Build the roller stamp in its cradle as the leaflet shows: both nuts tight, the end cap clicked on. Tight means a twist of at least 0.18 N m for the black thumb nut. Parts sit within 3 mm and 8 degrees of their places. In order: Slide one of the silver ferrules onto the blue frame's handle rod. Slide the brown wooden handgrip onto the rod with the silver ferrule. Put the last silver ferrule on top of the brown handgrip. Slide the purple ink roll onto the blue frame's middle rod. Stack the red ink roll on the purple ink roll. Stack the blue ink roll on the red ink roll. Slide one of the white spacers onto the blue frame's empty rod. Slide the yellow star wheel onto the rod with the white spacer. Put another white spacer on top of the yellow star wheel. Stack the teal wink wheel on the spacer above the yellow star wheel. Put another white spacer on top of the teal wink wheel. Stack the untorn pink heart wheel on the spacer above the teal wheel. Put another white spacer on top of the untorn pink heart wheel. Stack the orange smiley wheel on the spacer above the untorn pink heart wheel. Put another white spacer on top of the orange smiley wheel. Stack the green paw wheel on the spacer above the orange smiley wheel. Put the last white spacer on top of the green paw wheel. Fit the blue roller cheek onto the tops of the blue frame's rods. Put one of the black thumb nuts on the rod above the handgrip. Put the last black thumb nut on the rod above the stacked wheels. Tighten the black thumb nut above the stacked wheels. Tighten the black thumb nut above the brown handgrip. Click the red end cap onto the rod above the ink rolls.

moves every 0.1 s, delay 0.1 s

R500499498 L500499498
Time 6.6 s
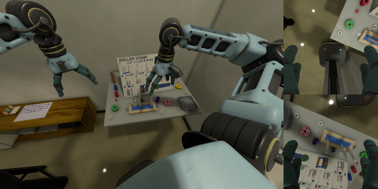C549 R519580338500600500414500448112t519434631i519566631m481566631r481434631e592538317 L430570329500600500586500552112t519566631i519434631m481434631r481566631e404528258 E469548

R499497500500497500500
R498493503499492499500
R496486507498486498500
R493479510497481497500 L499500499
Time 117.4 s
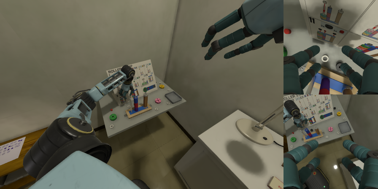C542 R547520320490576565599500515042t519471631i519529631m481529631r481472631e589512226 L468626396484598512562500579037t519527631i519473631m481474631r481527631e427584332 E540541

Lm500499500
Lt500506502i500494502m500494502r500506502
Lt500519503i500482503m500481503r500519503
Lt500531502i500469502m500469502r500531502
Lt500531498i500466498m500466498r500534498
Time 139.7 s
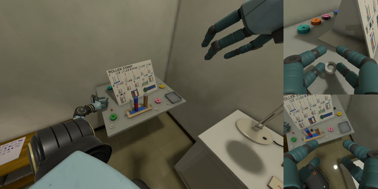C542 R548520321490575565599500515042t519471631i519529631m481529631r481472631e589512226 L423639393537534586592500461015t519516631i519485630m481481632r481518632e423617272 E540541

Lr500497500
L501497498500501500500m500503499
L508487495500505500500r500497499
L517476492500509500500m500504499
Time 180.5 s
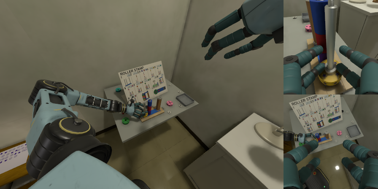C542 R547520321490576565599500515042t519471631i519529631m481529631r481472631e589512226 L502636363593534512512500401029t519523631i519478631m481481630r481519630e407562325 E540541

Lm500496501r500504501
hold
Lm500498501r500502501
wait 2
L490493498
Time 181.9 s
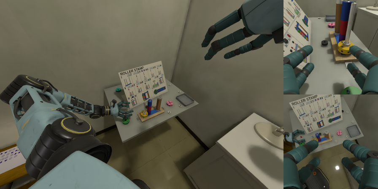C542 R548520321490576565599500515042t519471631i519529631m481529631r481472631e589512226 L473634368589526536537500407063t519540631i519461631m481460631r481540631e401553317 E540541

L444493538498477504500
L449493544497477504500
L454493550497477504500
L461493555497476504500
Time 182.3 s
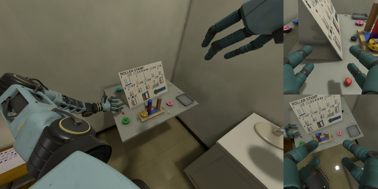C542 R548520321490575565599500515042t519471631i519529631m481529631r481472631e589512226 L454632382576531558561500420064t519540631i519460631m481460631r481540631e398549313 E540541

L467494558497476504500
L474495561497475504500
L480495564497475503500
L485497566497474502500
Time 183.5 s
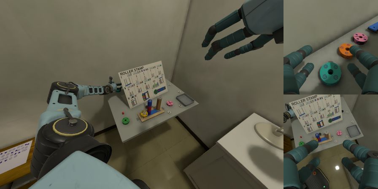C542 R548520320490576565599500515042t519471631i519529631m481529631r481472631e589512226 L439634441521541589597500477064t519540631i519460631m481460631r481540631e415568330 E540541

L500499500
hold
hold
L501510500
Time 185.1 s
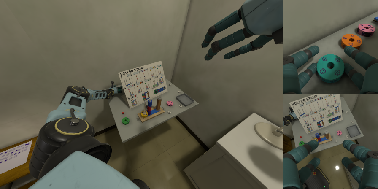C542 R547520320490576565599500515042t519471631i519529631m481529631r481472631e589512226 L439646442520541589598500478043t519531631i519472630m481468631r481532631e423576333 E540541

L500497498t500484495i500525492m500527492r500473492
L500491498t500501500i500498500m500501500r500499500
L500483498i500490502
L500478498t500509503r500500501
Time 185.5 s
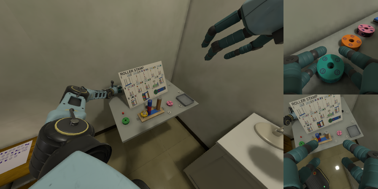C542 R547520320490576565599500515042t519471631i519529631m481529631r481472631e589512226 L439644442520541589598500478025t519524629i519482628m481469631r481531631e422575333 E540541

L501478498
L501485498m500503500r500498500
Lr500497500
L501497498
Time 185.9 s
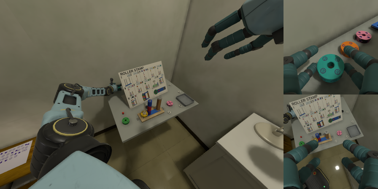C542 R548520320490575565599500515042t519471631i519529631m481529631r481472631e589512226 L439638443520541589598500478043t519530631i519470631m481468631r481532632e419571332 E540541

Lm500503500r500496500
hold
Lm500504500r500496499
Lr500496499
L500498498
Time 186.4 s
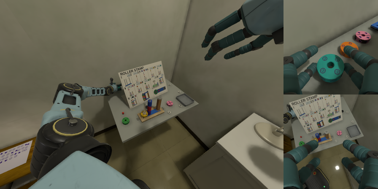C542 R547520320490576565599500515042t519471631i519529631m481529631r481472631e589512226 L439638442520541589598500478044t519530631i519470631m481468631r481531632e418571332 E540541

L500497498m500505500r500496499
Lr500495499
Lm500505499
Lm500506499
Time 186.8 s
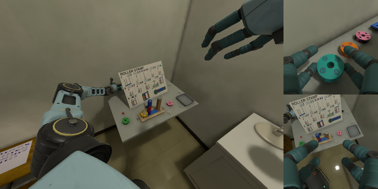C542 R548520320490576565599500515042t519471631i519529631m481529631r481472631e589512226 L439638442520541589598500478044t519530631i519470631m481469632r481531631e418570332 E540541

hold
Lr500495499
L500497491501501500500
L498494476501502500500m500506498r500494499
L496490458500504500500m500507498
L495486443500507500500
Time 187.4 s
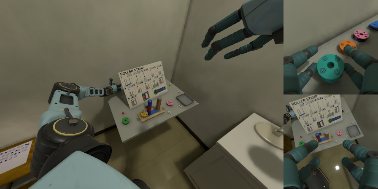C542 R547520320490576565599500515042t519471631i519529631m481529631r481472631e589512225 L439637438521540589597500477044t519530631i519470631m481469631r481531631e415569330 E540541

L498483434500509500500
L502482431500511500500
L507481431500513500500m500507499r500493499e471467463
L513481432500515500500
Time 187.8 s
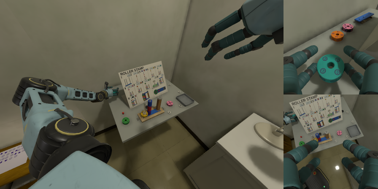C542 R548520320490576565599500515042t519471631i519529631m481529631r481472631e589512226 L438632417529541587595501468044t519530631i519470631m481469631r481531631e403557320 E540541

L521480435500517499500
L529479438500519499500
L537477444500520499500
L544476449500521499500m500508499r500492499
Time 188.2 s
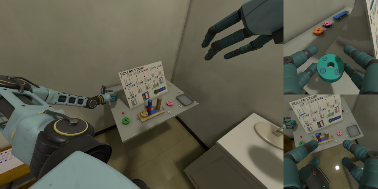C542 R548520321490576565599500515042t519471631i519529631m481529631r481472631e589512226 L445625395545540580587501450044t519530631i519470631m481469631r481531631e396546308 E540541

L548474455500522499500
L552472459500522500500
L553470463499521500500
L555468466500521500500
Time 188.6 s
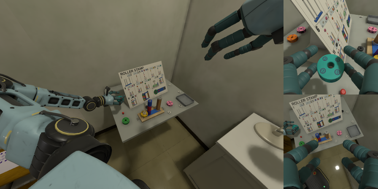C542 R548520321490576565599500515042t519471631i519529631m481529631r481472631e589512226 L461616380563541566572501431044t519530631i519470631m481469631r481531631e394540301 E540541

L556467470500520499500
L558466473500519499500r500491499
L560468477500518500500m500509499
L563472480500517500500
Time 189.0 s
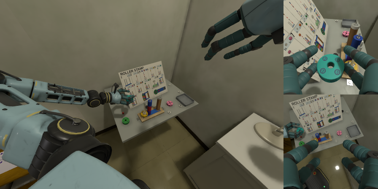C542 R548520321490576565599500515042t519471631i519529631m481529631r481472631e589512226 L480605370576541551555500417044t519530631i519470631m481469631r481531631e395535300 E540541

L560482483500515500500
L553493485500513499500
L538499489500509499500
L522501493
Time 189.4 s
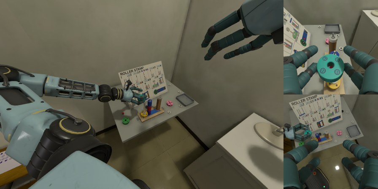C542 R547520321490576565599500515042t519471631i519529631m481529631r481472631e589512226 L500600364583541537540500409044t519530631i519470631m481469631r481531631e397538307 E540541

L509500496r500491498
Lm500510498
hold
Lr500490498
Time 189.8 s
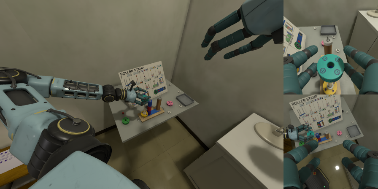C542 R547520321490575565599500515042t519471631i519529631m481529631r481472631e589512226 L503600363584541535538500407044t519530631i519470631m481469631r481531631e398542310 E540541

hold
hold
L500500499
hold
L500500499
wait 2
L500506498m500511498
L499513498501501500500
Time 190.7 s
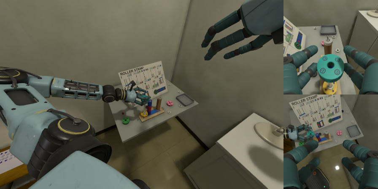C542 R547520321490576565599500515042t519471631i519529631m481529631r481472631e589512226 L503601363584541535538500407044t519530631i519470631m481469631r481531631e398542311 E540541

L499519498r500489498
L499521499e500519505
L500522499
L500522499
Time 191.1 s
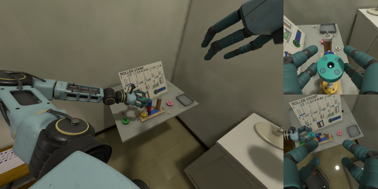C542 R547520321490576565599500515042t519471631i519529631m481529631r481472631e589512226 L503606363585540534537500407044t519530631i519470631m481469631r481531631e398546312 E540541

L500526498
L500532498
L500540499
L499545499
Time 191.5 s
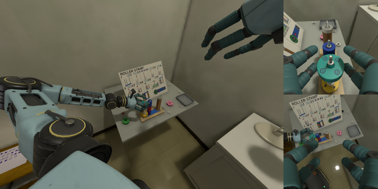C542 R547520321490576565599500515042t519471631i519529631m481529631r481472631e589512226 L503615363585540534537500407044t519530631i519470631m481469631r481531631e399552315 E540541

L499543499m500512497
L499537499t500506499i500494500m500506498r500494498
L499523499t500508500i500492500m500502499r500498499
Lm500501499r500499499
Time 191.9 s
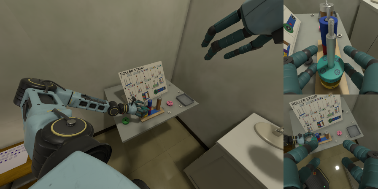C542 R547520321490576565599500515042t519471631i519529631m481529631r481472631e589512226 L503630363585540534537500407045t519531631i519469631m481470631r481531631e403558321 E540541

Lm500500499r500500499
Lm500499500r500501500
Lm500498500r500502500
Lm500497500r500503500
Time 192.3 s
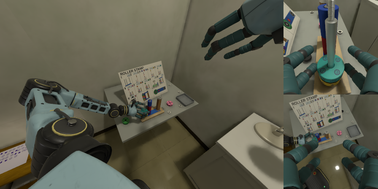C542 R547520321490575565599500515042t519471631i519529631m481529631r481472631e589512226 L503633363585540534537501407059t519537631i519462631m481468630r481532630e404559322 E540541

Lm500495500r500504500
Lm500495501r500504501
hold
hold
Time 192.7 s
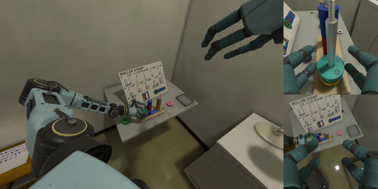C542 R547520321490576565599500515042t519471631i519529631m481529631r481472631e589512226 L503633363585541534537501407059t519538631i519462631m481464631r481536631e404559322 E540541

Lr500501500
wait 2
L492493495
L482488489500499500500t500494500i500506500m500506500r500494500
L472487477501496497500t500488500i500512500m500512500r500488500
L470491465503492494500t500495500i500504500m500504500r500496500
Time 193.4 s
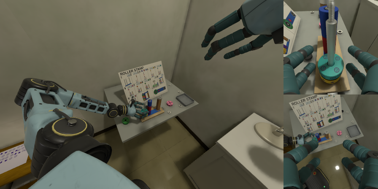C542 R547520321490576565599500515042t519471631i519529631m481529631r481472631e589512226 L500631362585541534538501407058t519537631i519463631m481463631r481537631e402557319 E540541

L479498458504487491500t500492499i500513498m500513498r500487498
L492504457505483490500t500497500i500504500m500505500r500496500
L508508463506480491500t500489497i500515496m500516496r500484496
L521509470505478493500t500499500i500500501m500501500r500499500
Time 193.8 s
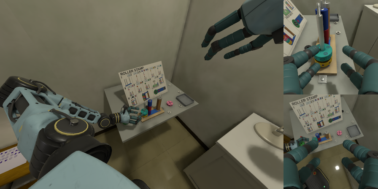C542 R548520321490575565599500515042t519471631i519529631m481529631r481472631e589512226 L493629350583532546549500413036t519527631i519474630m481474631r481526631e399553315 E540541

L533507479504477496500m500498501r500502501
L541505484502476499500e554554541
L545502488501476500500r500504501
L547500490500476501500
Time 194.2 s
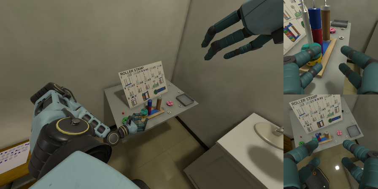C542 R548520321490576565599500515042t519471631i519529631m481529631r481472631e589512226 L502632342569523568570500429034t519525631i519475631m481476631r481524631e411569327 E540541

L548499492499476501500m500499500
L548498493499476501500
L546496494498476501500e568549495
L545495496498476501500e561548484
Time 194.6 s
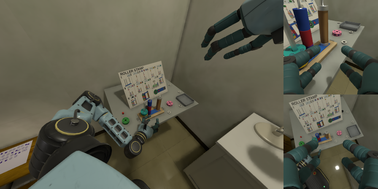C542 R547520321490576565599500515042t519471631i519529631m481529631r481472631e589512226 L517632340548524585587500451035t519526631i519474631m481474631r481526631e435586334 E540541

L543495498497476501500e556546475
L541495501497476501500e555541469
L539495505497476500500e553535465
L538495508497477500500e553529463
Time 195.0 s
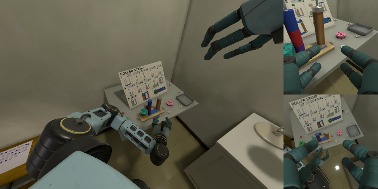C542 R547520321490576565599500515042t519471631i519529631m481529631r481472631e588512226 L531631340522527594597501477035t519526631i519474631m481474631r481526631e455602327 E540541

L536496514497477499500e552521462
L533497520497477499500e552513463
L529500530497478499500e550505467
L525503539498480499500e548498472
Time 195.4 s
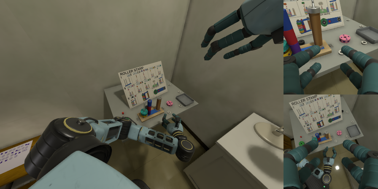C542 R547520321490576565599500515042t519471631i519529631m481529631r481472631e588512226 L543630345494530595600500506035t519526631i519474631m481474631r481526631e473610315 E540541

L520508549498485499500e541493477
L514513555498489499500e536490482
L508515552e527490487
L504514542499498499500e519490494
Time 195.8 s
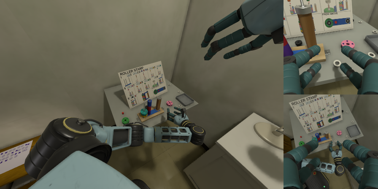C542 R547520321490576565599500515042t519471631i519529631m481529631r481472631e588512226 L550632361474532591596500527035t519526631i519474631m481474631r481526631e488608306 E540541

L502509525
hold
hold
hold
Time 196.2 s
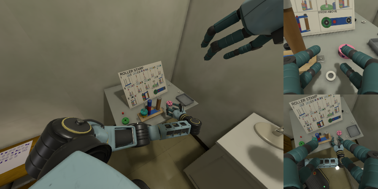C542 R547520320490575565599500515042t519471631i519529631m481529631r481472631e588512226 L551636371472533590595500530035t519526631i519474631m481474631r481526631e493606304 E540541

hold
hold
L499499500
L499499501
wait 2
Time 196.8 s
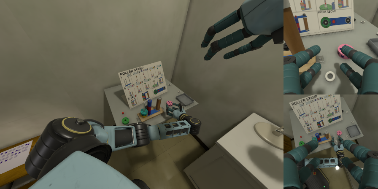C542 R547520320490575565599500515042t519471631i519529631m481529631r481472631e588512226 L552636372473533590596500529035t519526631i519474631m481474631r481526631e493606304 E540541

hold
L498507499499500500500
L498516499
L498522498
